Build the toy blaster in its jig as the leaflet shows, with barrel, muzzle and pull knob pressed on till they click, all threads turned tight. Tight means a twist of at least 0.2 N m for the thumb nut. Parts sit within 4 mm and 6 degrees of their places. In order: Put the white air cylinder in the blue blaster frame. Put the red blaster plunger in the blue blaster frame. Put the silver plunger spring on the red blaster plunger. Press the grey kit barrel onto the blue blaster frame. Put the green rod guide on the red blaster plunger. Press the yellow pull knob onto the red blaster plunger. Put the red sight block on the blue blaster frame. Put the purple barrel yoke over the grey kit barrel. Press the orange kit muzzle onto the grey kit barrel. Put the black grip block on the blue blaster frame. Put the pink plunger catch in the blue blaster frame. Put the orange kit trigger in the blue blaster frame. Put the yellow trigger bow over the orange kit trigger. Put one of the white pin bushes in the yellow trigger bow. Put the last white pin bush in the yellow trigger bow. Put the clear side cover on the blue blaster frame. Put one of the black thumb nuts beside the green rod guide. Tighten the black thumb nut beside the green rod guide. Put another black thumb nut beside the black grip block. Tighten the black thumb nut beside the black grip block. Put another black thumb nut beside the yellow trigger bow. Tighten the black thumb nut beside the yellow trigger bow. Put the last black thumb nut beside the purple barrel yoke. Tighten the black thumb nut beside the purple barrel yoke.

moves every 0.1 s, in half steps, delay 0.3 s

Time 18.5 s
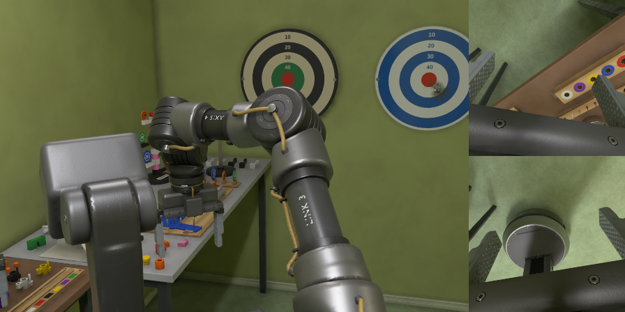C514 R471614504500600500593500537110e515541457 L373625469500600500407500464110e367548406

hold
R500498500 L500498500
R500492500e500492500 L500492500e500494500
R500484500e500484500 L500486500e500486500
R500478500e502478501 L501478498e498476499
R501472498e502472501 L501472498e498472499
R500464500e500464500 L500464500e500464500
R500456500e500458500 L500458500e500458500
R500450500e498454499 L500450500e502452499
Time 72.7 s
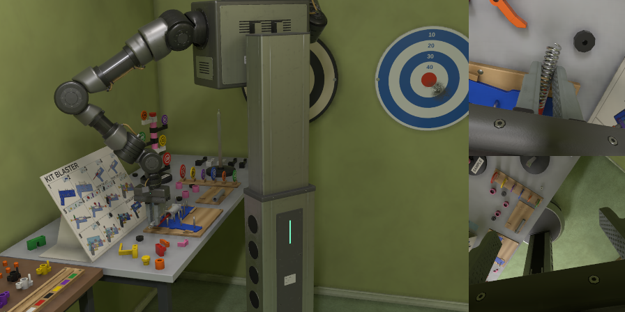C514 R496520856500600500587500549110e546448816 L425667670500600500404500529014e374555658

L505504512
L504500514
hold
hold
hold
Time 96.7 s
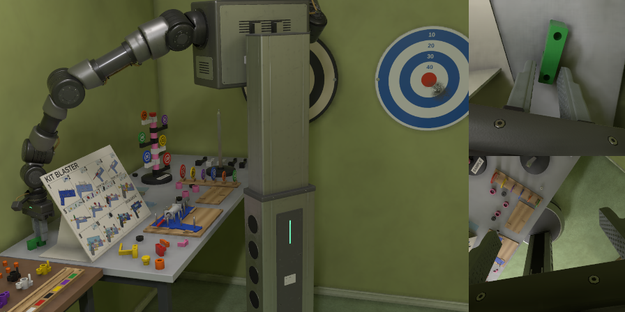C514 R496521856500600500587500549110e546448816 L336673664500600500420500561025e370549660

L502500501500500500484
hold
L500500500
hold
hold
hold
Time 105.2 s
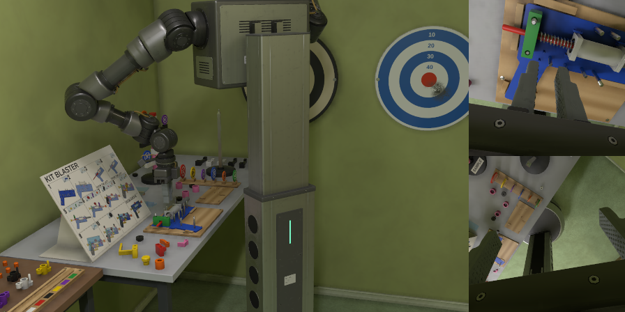C514 R496521856500600500587500549110e546448816 L437652699500600501525499597020e375563685

hold
hold
B500500501
B498500507
B495500519
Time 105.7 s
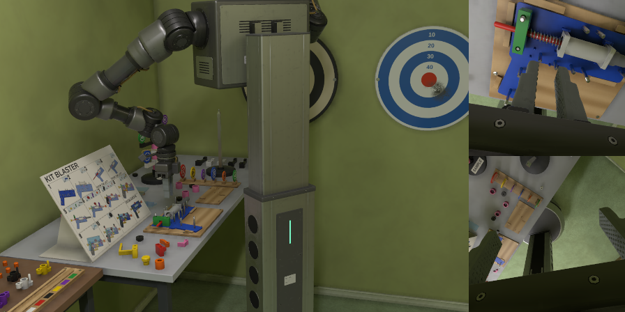C514 R496520856500600500587500549110e546448816 L437651700500600500524500597020e375563689

B490500534
R496496493 B486499547
R495496490 L498502493 B483499559
L500500494 B481499567
B479499573
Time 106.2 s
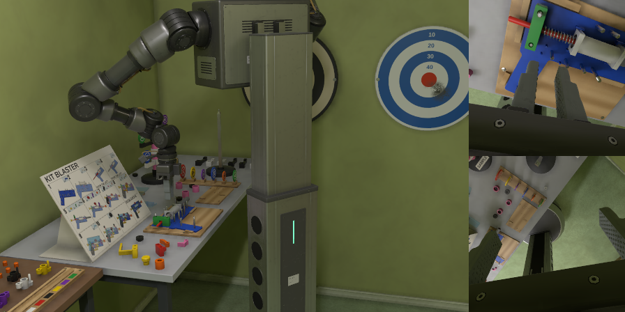C514 R485521852500600500583500556110e538448815 L440651691500600500516500599020e378563673

R501500502 B478498578
R502500501 B478498579
B478498578
B479499570
B481499565
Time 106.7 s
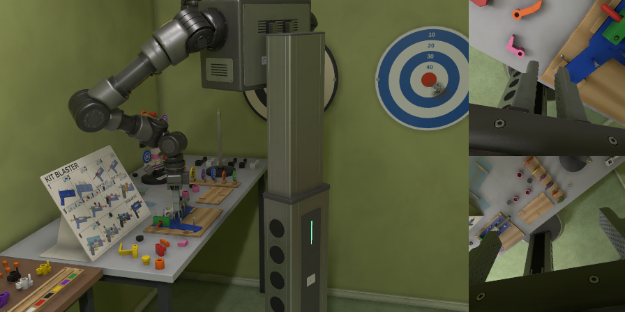C514 R452521828500600500565500576110e512448808 L451651661500600500489500599020e397563628

B484499555
B487499545
R502502507 B491499532
B495500517
R501500504 B502500510
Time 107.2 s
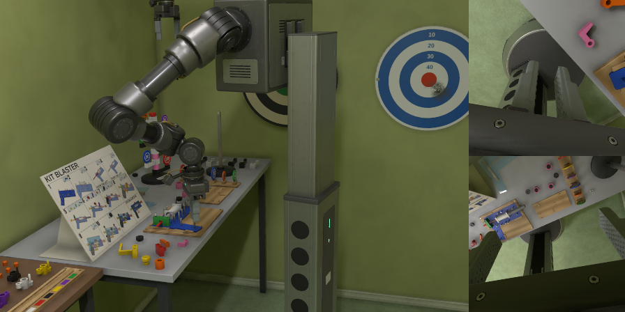C514 R431520802500600500547500588110e494448796 L466651640500600500468500595020e420563596

R500502506 L499500504 B513500520
R496502505 B526501538
L494502500 B533501551
B532501550
B525501538
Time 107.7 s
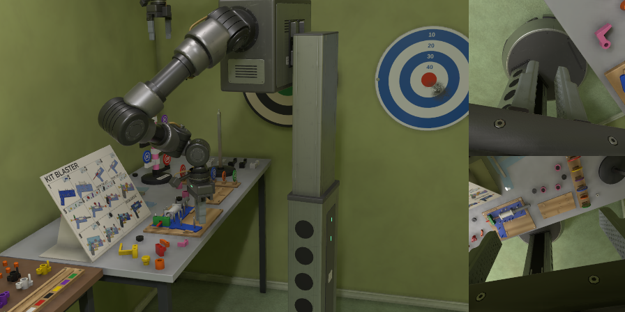C514 R421520796499600500540500592110e483448795 L468651637499600500460500592020e424563589

B512500521
B503500510
R525492506 L513496504 B499500512
B499500524
B499500537
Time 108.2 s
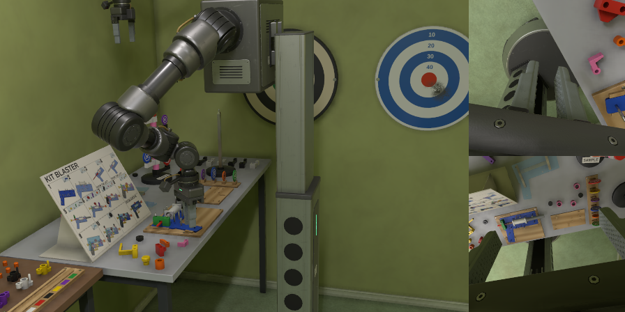C514 R394521785501600500529499596110e460448792 L461652633501600500450500587020e426563581

R483506493 L491504495 B500500548
R486502490 B501500558
B501500566
R509496499 B500500573
B500500577
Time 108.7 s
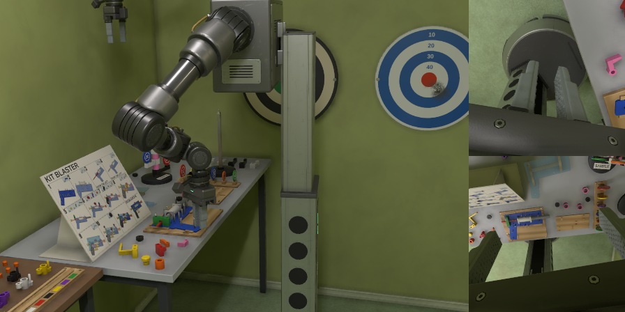C514 R383521767500600500515500599110e447448782 L471652625500600500439500579020e443563568

L504498501 B500500580
R496500499 L500500500500498500500 B500500583
B500500583
B500500581
B500500578
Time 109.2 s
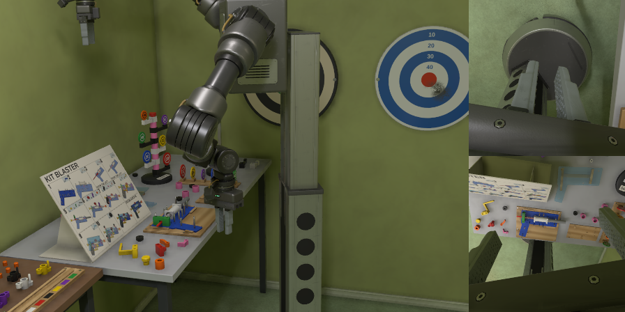C514 R368521726500600500488500599110e424448758 L491651614500600500419500558020e479563551

B500500574
B500500568
B500500559
R497502503 B500500551
B500500540
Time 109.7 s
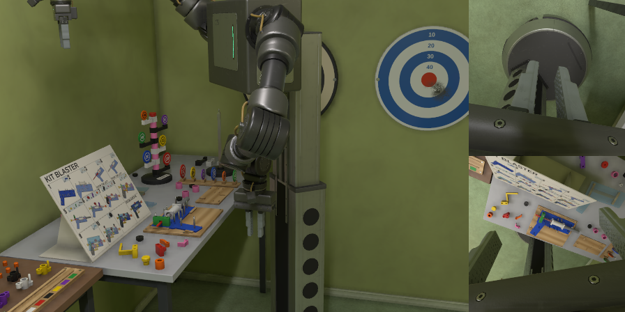C514 R364520682500600500461500592110e409448728 L513651608500600500406500534020e518563545

B500500529
R501500504 L499498502 B500500518
R500500506 L498498501500502500500
R498500506
hold
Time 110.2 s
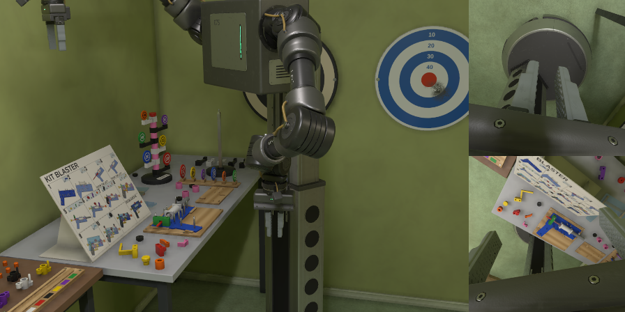C514 R366521661500600500449500586110e404448713 L524651607500600500402500521020e537563546

hold
hold
hold
L487500502500498500517
L467502507500496500500
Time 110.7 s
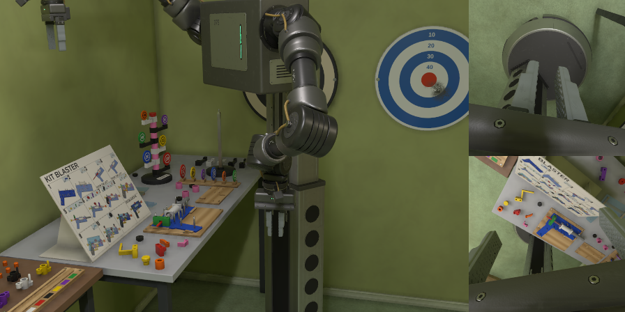C514 R366521662500600500449500586110e404448713 L523651608500600500402500522020e537563546

L434506511500492500500
L407508516500488500500
L383510519500484500500
L372510522500482500500
L370510521500482500500
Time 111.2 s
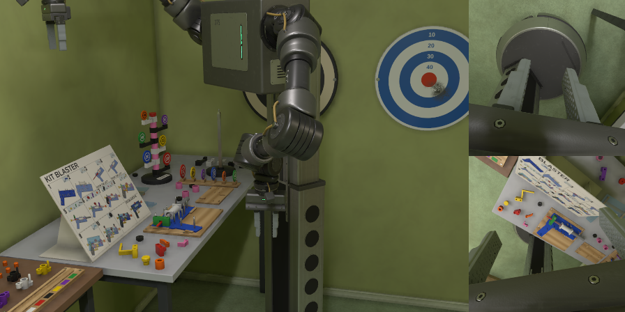C514 R366520662500600500449500586110e404448713 L512652609500600500401500516037e524565549

L370510521498482499500e400496547
L366510522500482500500e405494552
L365510524500484500500e415494553
L368510522500484500500e422496556
L368510522499482502500e425494561
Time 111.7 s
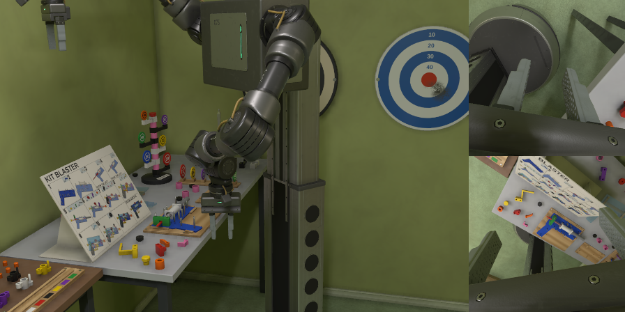C514 R366520662500600500449500586110e404448713 L478655615500600500400500500037e498566560

L368510522499482502500
L368510520499482502500
L375514520500484500500
L388520518500484500500
L426532511499490502500
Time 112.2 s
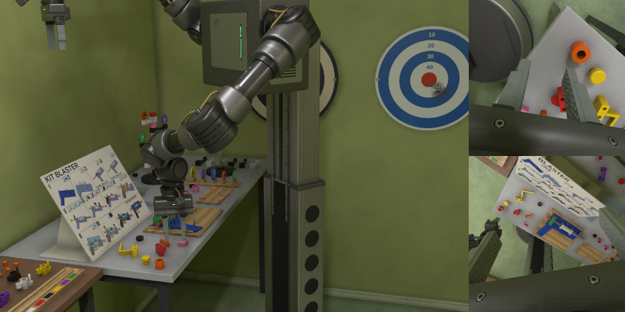C514 R366521662500600500449500586110e404448713 L447658620500600500401500487037e482564573

L465540504
L494530498
hold
hold
L502502499
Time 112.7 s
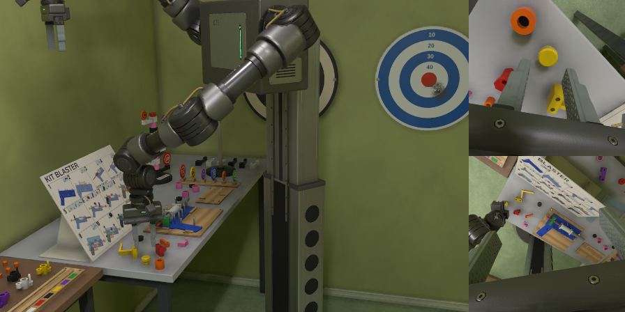C514 R366521662500600500449500586110e404448713 L427665623500600500403500478037e470565592

L500504500
L500514500
L501524498
L502532499500498500500
L501536498
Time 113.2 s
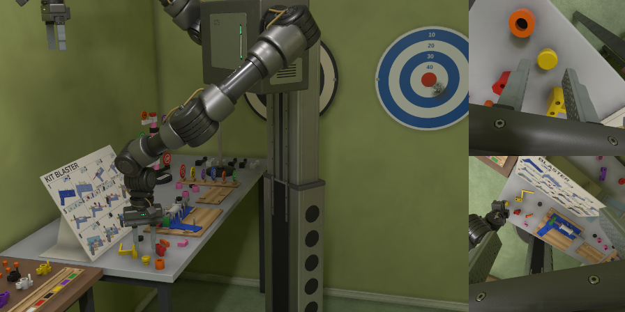C514 R366521662500600500449500586110e404448713 L427667623500600500402500478037e470565593

L500532500500500500500
L500524500
hold
hold
L501500498
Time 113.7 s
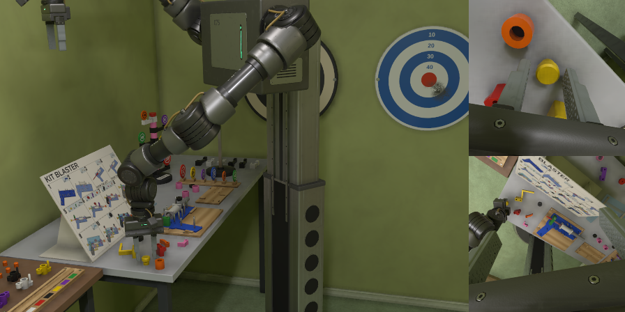C514 R366521662500600500449500586110e404448713 L428674623500600500403500477037e471568597

L501500498500500500483
hold
hold
hold
L500500500500500500492
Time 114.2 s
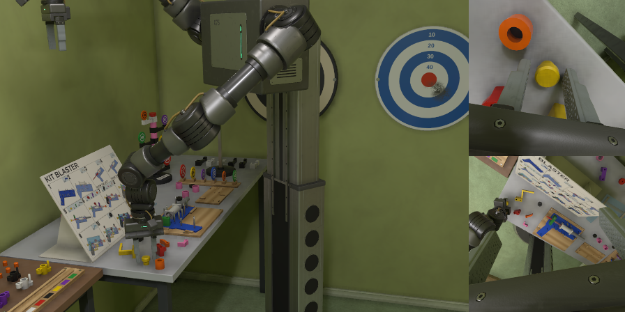C514 R366521662500600500449500586110e404448713 L427675623500600500403500477034e471569599

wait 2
R505510504496496499460 L499466502502496501500
R508526509492490500460 L495432509504490501500
R515552519485482500460 L477406528513466500500
R521576527477474499500 L463400552524442497500e486470477
R527596535468468501460 L451396565531426493500
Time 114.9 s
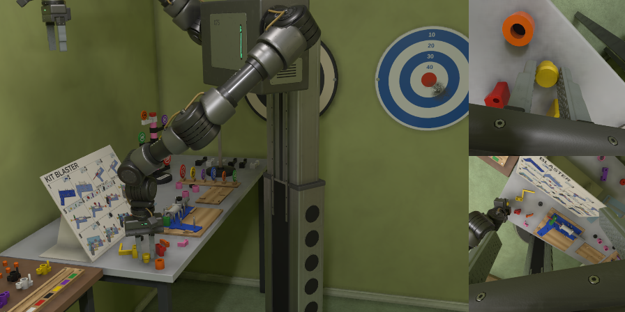C514 R366522662501600499447501585110e403448714 L427671623500600501403500476025e471568597

R531606541465464504460e454576637 L448398568532422491500
R536610540463462505472e465584634 L447398570534422485500
R538610539462460507500 L449396566535422481500e477472508
R537610536464462510500 L450396566536424478500e469456505
R537610536463464512500e490624614 L451398565535428475500e470458508
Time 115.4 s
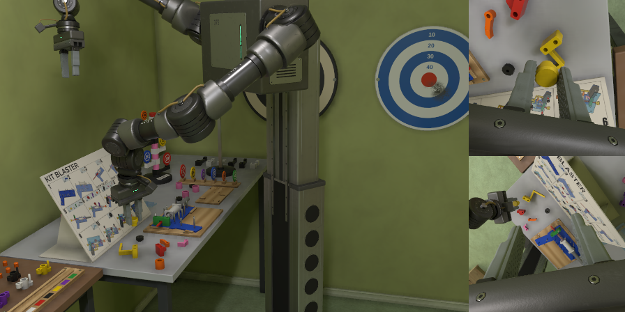C514 R373547671502596473425519563039e390465748 L416643638498597525435517426025e467561591

R536610532462464514500e499630606 L452402563533434473500e473462513
R536610526463466518500e511620589 L458416554529442473500e477470514
R539604508463468520500e513602560 L471440541521458479500e484478510
R548602487463468520500e511606541 L483462522515474486500e490484505
R551594463464470522500e505610516 L493482508509488492500e495490503
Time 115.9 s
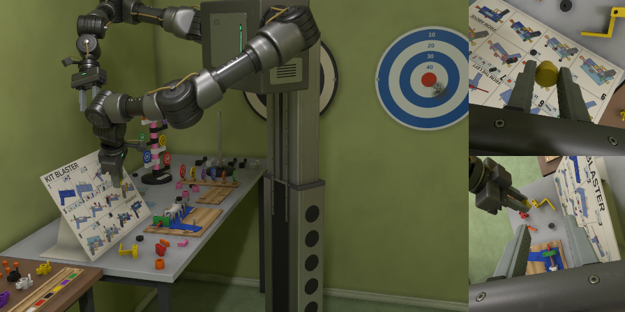C514 R383575679505583445407525528039e388494774 L403618654495587549494549413025e460551594

R549590450463472524500e499604491
R548584446465476525500
R542574450470480522500
R535554461476486516500 L500500500
R523534473484492512500
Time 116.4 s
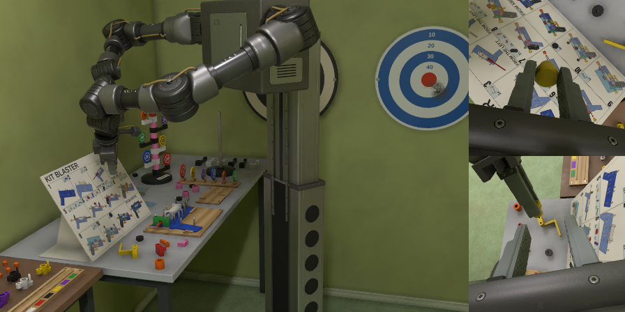C514 R395598671508564423400510498039e389519777 L401613657495584555509555417025e459549594

R513518485492496506500
hold
hold
hold
R500504492
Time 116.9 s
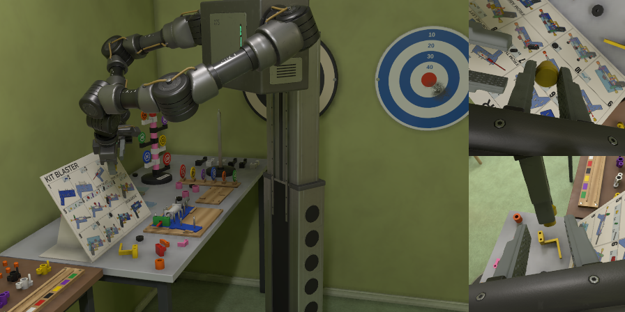C514 R400606665508554417400500490039e389530773 L401613657495584555509555417025e459549594

R501508484500498500500
R503514476
R502516471
R503518470
R502518471
R503516476
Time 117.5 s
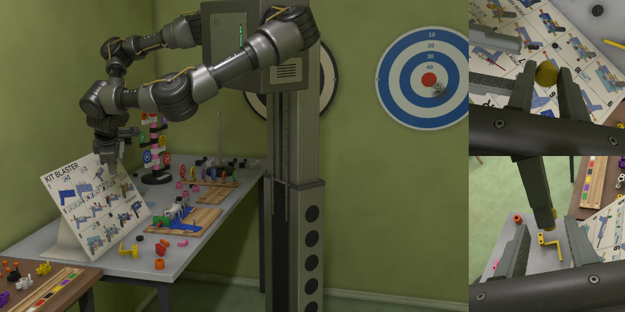C514 R400609661509555417401500489039e388533768 L401613657495584554508555417025e459549594

R501512482
R501506490
R501502496
hold
R502500501499500502480
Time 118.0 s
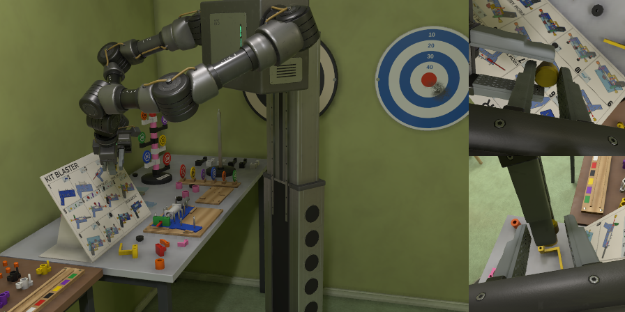C514 R401612655509554417401500489039e387536763 L401613657495584554508555417025e459549594

hold
R500500500500500500500
hold
hold
hold
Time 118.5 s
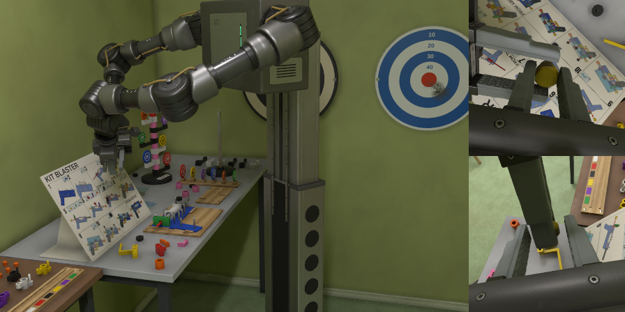C514 R401613655509554417401500489025e387536762 L401613657495584555508555417025e459549594

hold
R500498500500500500490
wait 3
L502500501500500500510
hold
hold
L500500500
L499494496
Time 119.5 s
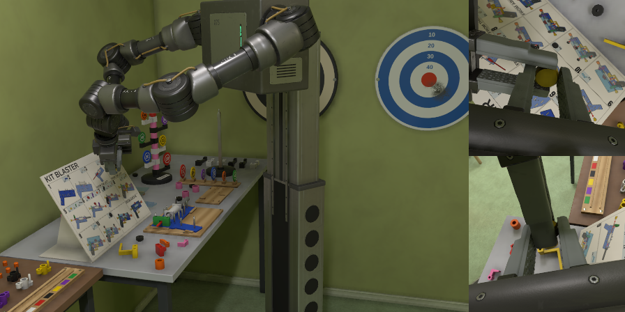C514 R401613655509554417401500489024e387536762 L401613657495584555509555417026e459549594

L502484488
L503466478e499474468
L504448466e500456452
R506506502504502499500e495496494 L503444463e500448452
R513514506509502499500e497496491 L503456470500500500500e500454460
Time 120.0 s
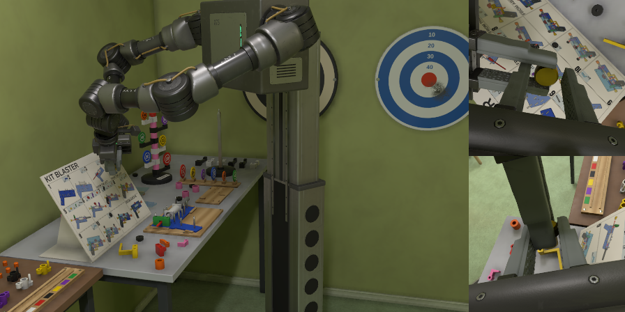C514 R401613655509554417401500489024e387536762 L401612656495584555509555417035e459548593

R524532516518504497500e496498486 L507476477498500499500e501464471
R538552526529508494500 L511494476494500500500e502470473
R554574535542512492500 L521510465485500500500e506478473
R564586543553514491500 L533520439478500497500e511474464
R571594549557516490500 L547528416471500498500e516470455
